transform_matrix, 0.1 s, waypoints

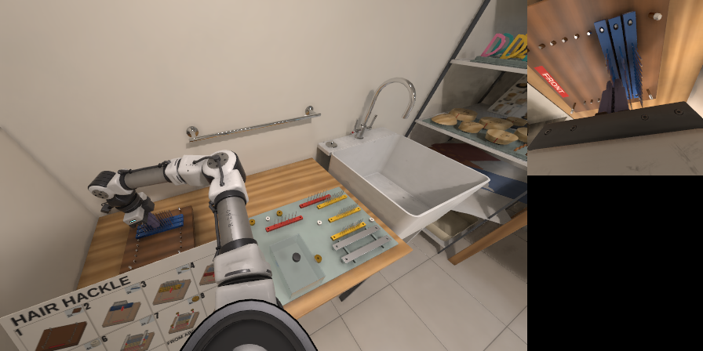R 698 317 843, 3 -20 -98, 99 16 0, 2. Base. Camera 253 -15 1418, 74 -14 -66, -18 -98 0
matrix: -0.160 0.987 0.033 0.698 0.966 0.163 -0.201 0.317 -0.204 0.000 -0.979 0.843; gripper: 0.002
base: 0.000 0.000 0.000

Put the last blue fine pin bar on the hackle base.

matrix: -0.155 0.987 0.032 0.698 0.967 0.159 -0.199 0.317 -0.201 0.000 -0.980 0.842; gripper: 0.010
base: 0.000 -0.001 0.000
